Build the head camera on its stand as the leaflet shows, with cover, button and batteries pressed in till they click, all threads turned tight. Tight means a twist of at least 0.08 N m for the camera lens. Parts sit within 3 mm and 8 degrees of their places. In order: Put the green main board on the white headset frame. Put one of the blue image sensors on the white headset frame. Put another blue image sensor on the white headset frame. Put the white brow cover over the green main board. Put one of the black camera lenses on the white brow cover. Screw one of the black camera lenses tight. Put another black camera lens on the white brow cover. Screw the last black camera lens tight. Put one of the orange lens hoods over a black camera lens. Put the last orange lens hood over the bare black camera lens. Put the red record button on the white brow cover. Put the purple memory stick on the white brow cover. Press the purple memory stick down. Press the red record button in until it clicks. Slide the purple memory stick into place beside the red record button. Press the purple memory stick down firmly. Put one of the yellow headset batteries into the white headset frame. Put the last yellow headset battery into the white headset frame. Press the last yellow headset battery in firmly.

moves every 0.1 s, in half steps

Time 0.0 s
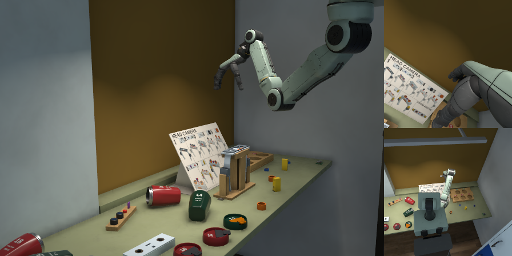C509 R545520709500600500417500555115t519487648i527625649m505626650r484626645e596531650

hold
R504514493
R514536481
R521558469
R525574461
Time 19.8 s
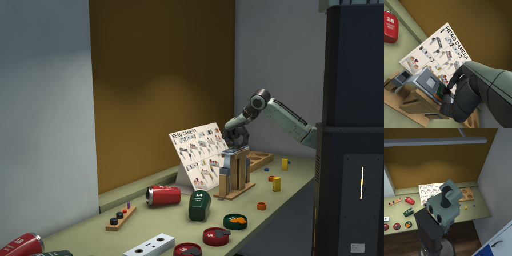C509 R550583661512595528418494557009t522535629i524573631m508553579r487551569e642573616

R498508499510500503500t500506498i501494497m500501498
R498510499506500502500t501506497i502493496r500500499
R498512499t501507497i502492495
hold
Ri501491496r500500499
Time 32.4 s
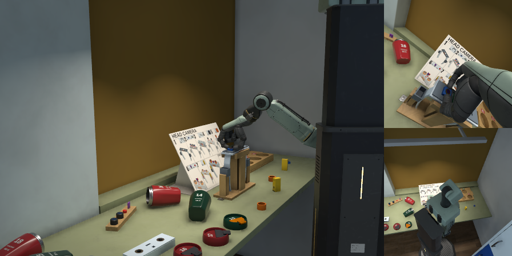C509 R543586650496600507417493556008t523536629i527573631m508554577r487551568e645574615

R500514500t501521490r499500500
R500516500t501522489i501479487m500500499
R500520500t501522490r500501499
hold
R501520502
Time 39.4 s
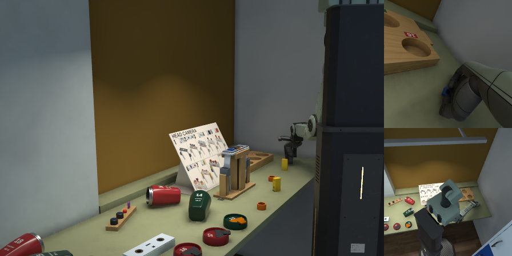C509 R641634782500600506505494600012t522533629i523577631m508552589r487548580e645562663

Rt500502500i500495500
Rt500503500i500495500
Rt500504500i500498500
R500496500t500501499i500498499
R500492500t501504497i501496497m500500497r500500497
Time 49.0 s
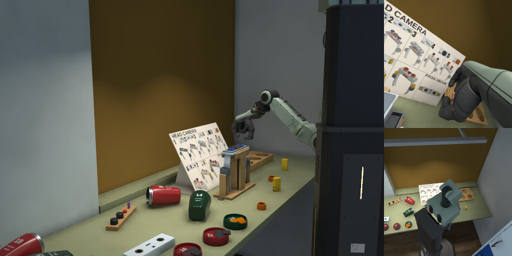C509 R562584707492599509433488573018t522530629i523581631m508553589r487549580e638573625

R500500500
hold
B496500497
B489500493
B481500488
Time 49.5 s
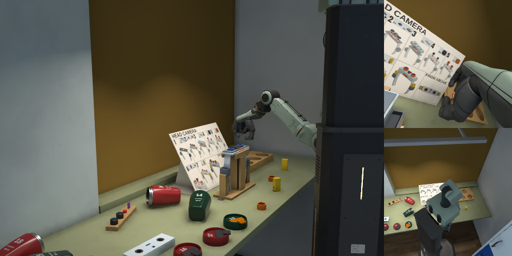C509 R563584707492599510434488574018t522530629i523581631m508553589r487549580e638573623

B474500484
B467501479
B460501474
B454501472
R501498498 B449501469
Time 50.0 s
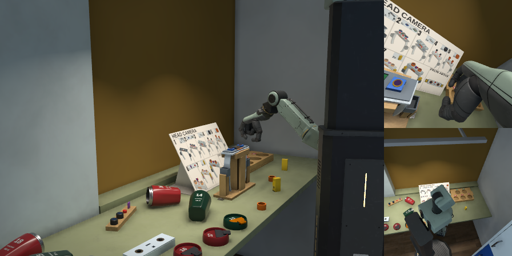C509 R571584694493599510440488579018t522530629i523581631m508553589r487549580e638573604

B445502466
R501500498 B442502463
B440502463
B439502462
B438502461
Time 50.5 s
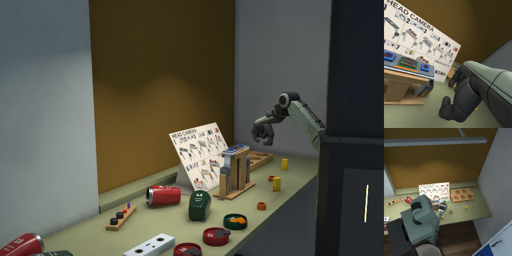C509 R582584671494599511452487587018t522530629i523581631m508553589r487549580e636573572

B438502461
B440502462
B442502464
B446502467
B450502469
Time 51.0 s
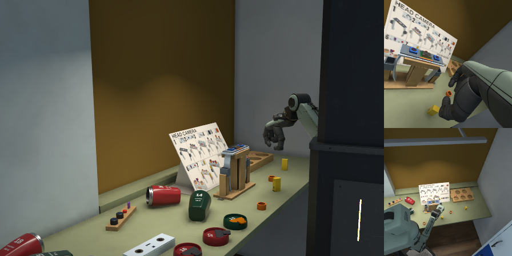C509 R589584647496599512465487593018t522530629i523581631m508553589r487549580e628573542

B456502473
B461501477
B468501482
R499500502 B475501485
B482501489
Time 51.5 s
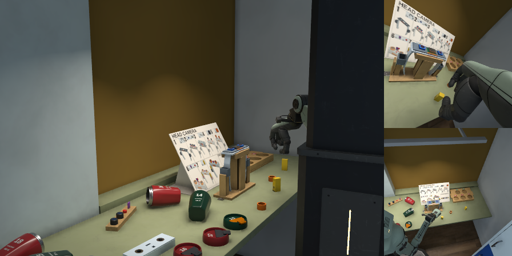C509 R591584631497599513473487596018t522530629i523581631m508553589r487549580e622573523

B490501494
B497501499
B500501504
B500501511
B500501518
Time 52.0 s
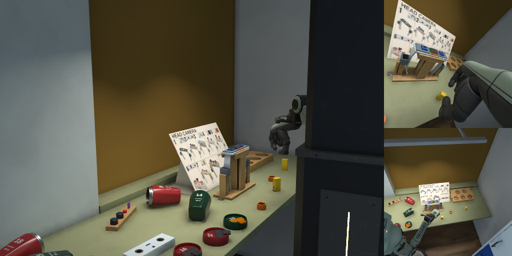C509 R589584629497599512473487595018t522530629i523581631m508553589r487549580e620573521

B500501526
R496500499 B500501532
B500501538
B500501544
B500501549
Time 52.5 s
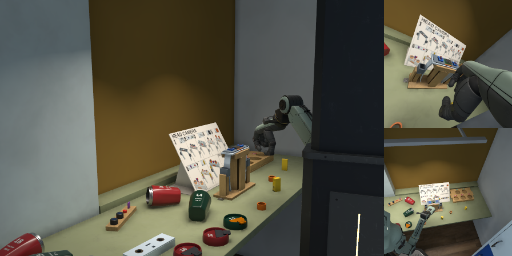C509 R573584626496599512462487592018t522530629i523581631m508553589r487549580e616573522

B500501554
B500501558
B500501561
B499501563
B499501566
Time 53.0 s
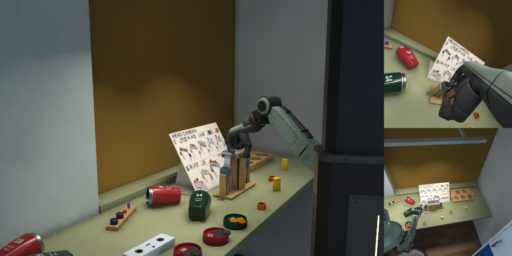C509 R545584614493599511443487581018t522530629i523581631m508553589r487549580e610573522

R499500498 B500501568
B500501568
R500500500 B499501566
B499501566
B499501565
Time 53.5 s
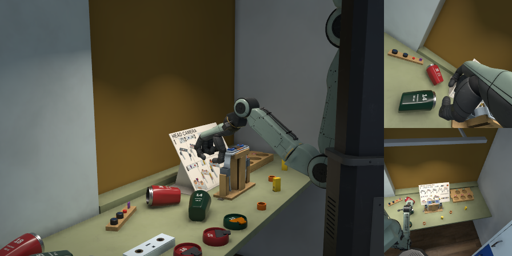C509 R514584590491599508423487562018t522530629i523581631m508553589r487549580e602573520

B499501563
B499501560
B499501556
B499501551
B500501546
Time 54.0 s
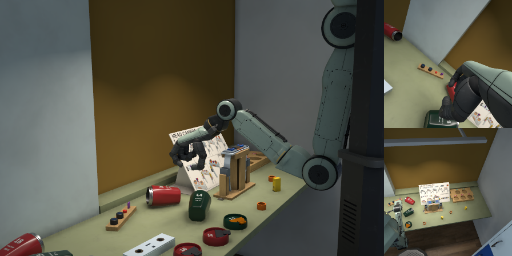C509 R495584566489599506411487543018t522530629i523581631m508553589r487549580e596573517

B500501541
R501500502 B499501534
B499501528
B499501523
B499501516
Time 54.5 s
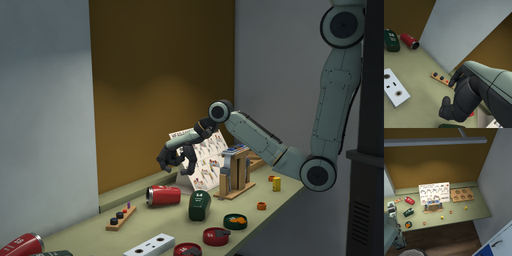C509 R487584550488599505406487532018t522530629i523581631m508553589r487549580e593573515

R499500502 B499501509
hold
hold
hold
Rt500500501i500501502m500500501 B500500500
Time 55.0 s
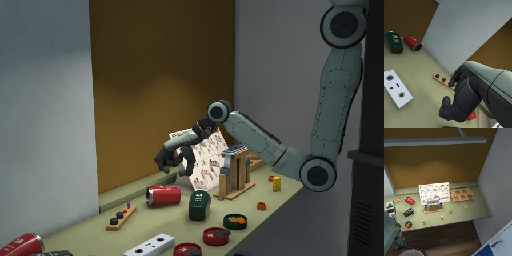C509 R486584548488599504405487530018t522530629i523582631m508553589r487549580e593573515

Rt501495508i500509511m499501511
Rt500480518i501525519m498513537
Rt501466517i503536514m499547554
Rt498466509i507530505m501562543
Ri507515500m502550519
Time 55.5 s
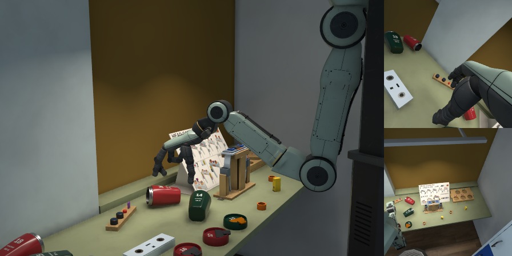C509 R486584548488599504405487530092t522497649i526620650m507596647r487549580e593573515

Rt497491498i505505499m501527502
Rt499496499m501513500
Rm500507500
Rt500499500i500503499
hold
R498502493t500503501i500498500m500497500
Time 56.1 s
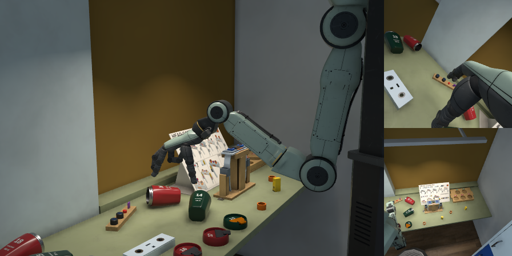C509 R486584548488599504405487530115t520487647i531622650m508625650r487549580e593573515

R491504481t500506501i500494500m500493500
R481514464t500509501i500492499m500490500
R473534447t499510500i500493498m500490500
R469552433500502500500t499510500i500493499m500490500
R466558430501504498500t500510500i500492500m500490500
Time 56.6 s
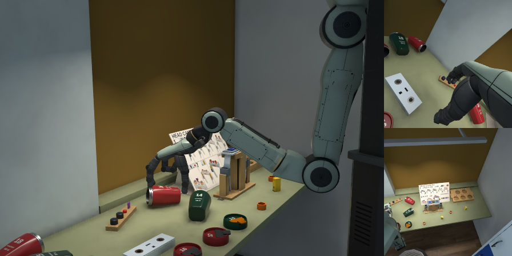C509 R480591537489599505406488531092t519500649i530610650m508612650r487549580e593573513

R466558430504510495500t500511500i500490500m500489500
R465558432505520491500t500511500i500494500m500490500
R465558432505526489500t500504500i500494500m500495500
R468558437506528487500t500503500m500497500
R470558444506526485500i500498500
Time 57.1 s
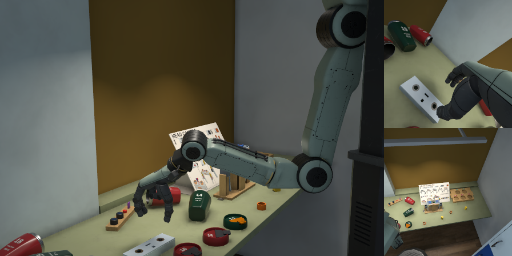C509 R471608519500599510412495548068t519512649i530599650m508599650r487549580e584571509

R474556451506522485500t500511499i500495500m500494499r500500498
R479552463505518489500t500501500i500499500m500499500r500499500
R489546478504512495500t500499500
R496532491501506498500r500500501
R501514498
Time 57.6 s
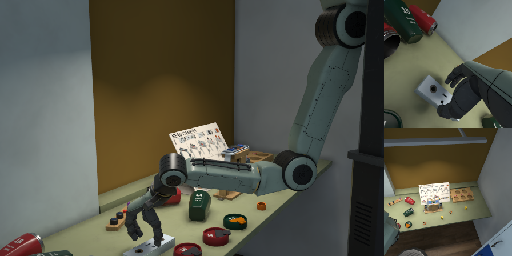C509 R467621510510598514420500561063t519515649i530597650m508597650r487548579e572568504

hold
hold
R499508502501498498500
R499518502
R499522502
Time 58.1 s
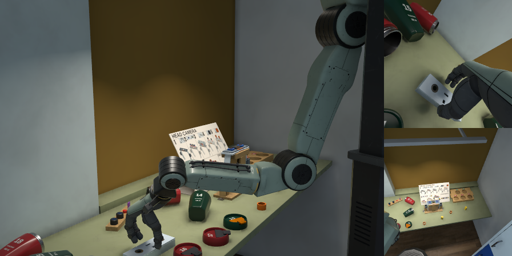C509 R467623510511598514420501560064t519515649i530597650m508597650r487548580e572568504

R500522500
R502520501
R502516501t500502500i500498500m500498500
R500512500t500506500i500495500m500495500
R500510500
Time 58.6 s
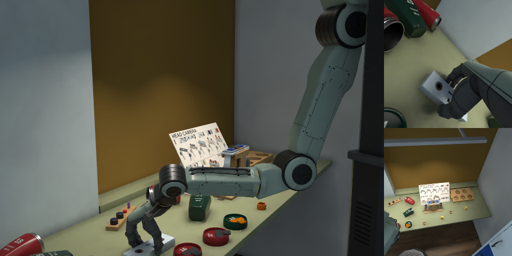C509 R467628511511598514420500560059t519517649i530595650m508595650r487548580e572568504

Rt500505500i500495500m500495500
Rt500504500i500495500m500495500
R500500500t500502500i500499500m500499500
Rt501510499i500497500m500496499r500500498
R500496500t501519497i500494499m500493498r500500496
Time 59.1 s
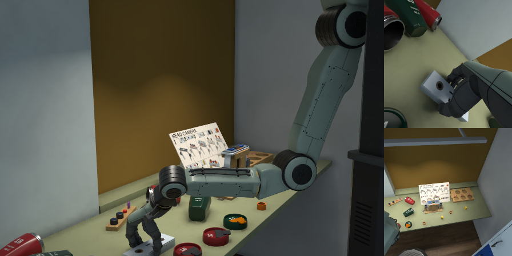C509 R467629511511598514420500560052t520521649i530592650m508592650r487549578e572568504

R500492500t502521496i499491498m500491497
R500484500t501521496i499489498m500489497r500500496
R500476500r500500497
R500470500r500500497
R500470500r500501497
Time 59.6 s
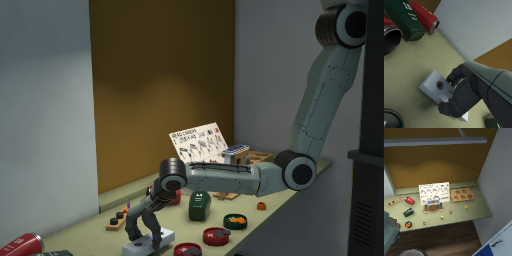C509 R467623510511598514420500560051t520522649i530591650m508591650r487549573e572568504

R500482500
R500492500r500501497
hold
Rr500501497
R501498502500502500500
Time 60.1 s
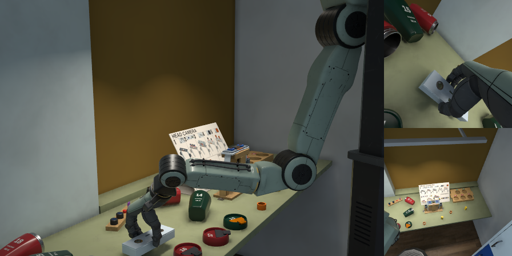C509 R467621511511598514420500560051t520522649i530591650m508591650r487550568e572568504

R501480513500516500500
R499464527500532500500
R497466541500544500500
R498480553500550500500
R496488557500554500500
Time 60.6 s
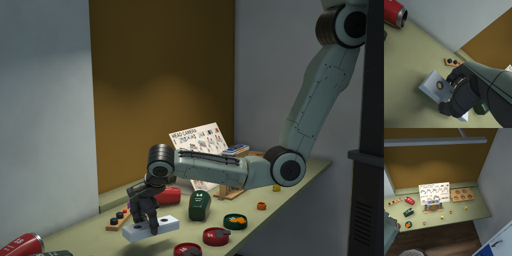C509 R467615521514599509447500585051t520522649i530591650m508591650r487551567e565565504

R498494558501556498500
R499500556501554498500
R499506554502554499500
R499510554502554501500
R499516554500552500500
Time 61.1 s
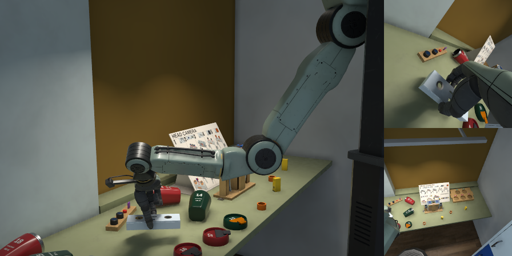C509 R467616535517599500496500600051t520522649i530591650m508591650r487551567e550558507

R499526549500550500500
R499532541500548500500
R499538527500536500500
R500538515500524500500
R503528505500514500500
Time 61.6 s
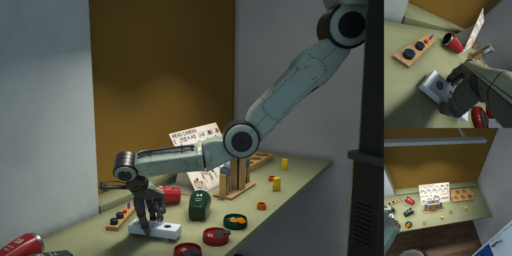C509 R467626543517598494531501595051t520522649i530591650m508591650r487551567e536547513

R500516500
R501510498
R501510498
R500508500
R500504500
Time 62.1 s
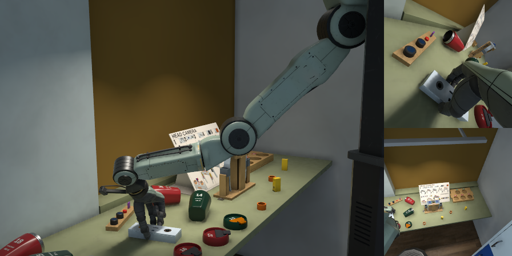C509 R467629543516598494531501595051t520522649i530591650m508591650r487551567e534545513

R500502500
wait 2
Rt501510499i500495500m500494499r500501500
Rt501500500i500499500m500499500r500499500
Rt500499500i500501500m500501500r500499500
hold
Rt500501500i500501500m500501500r500501500
Rt500499500i500501500m500501500
Rt500495500i500505500m500505500r500500501
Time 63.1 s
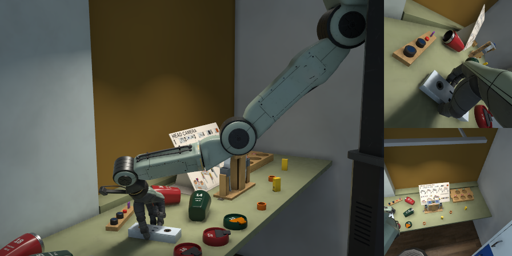C509 R467629543516598494531501595055t520519649i531593650m508593650r487551567e534545513

Rt500490500i500509500m500509500r500498506
Rt500492500r500497507
Rt500496500i500503500m500504500r500498507
Rr500500506
hold
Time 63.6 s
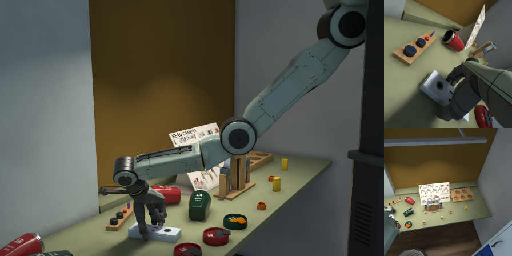C509 R467629543516598494531501595072t519510649i531601650m508602650r487548577e534545513

Rr500501503
hold
Rr500500501
hold
R500498500
R500494500
R502488501
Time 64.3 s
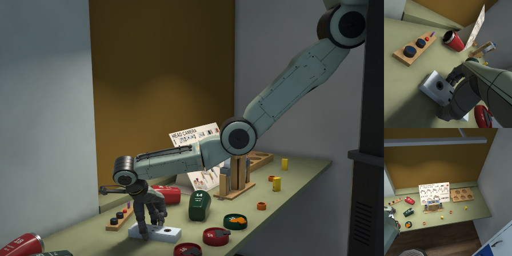C509 R466629543516598494531501595072t519510649i531601650m508602650r487549580e534545513

R502480501
R500474500
R500470500
R500464500500492500500
R500458500500476500500
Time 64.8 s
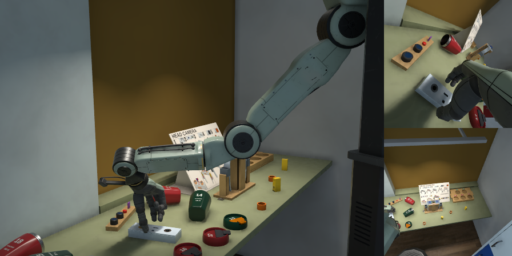C509 R466621543516599494529501596072t519510649i531601650m508602650r487549580e537549513

R502454499502466501500
R504448499501460502500
R505446497501456502500
R505444497501452502500
R507442498499448502500
